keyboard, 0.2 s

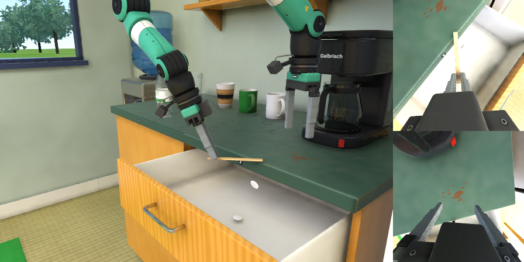R 252 204 727, 0 100 0, 26 0 -97, 80. L 40 271 731, 40 91 -7, -17 0 -99, 11. Base. Camera 286, 0 28 96, 100 1 0

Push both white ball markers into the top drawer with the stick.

L> a1 s1 x11
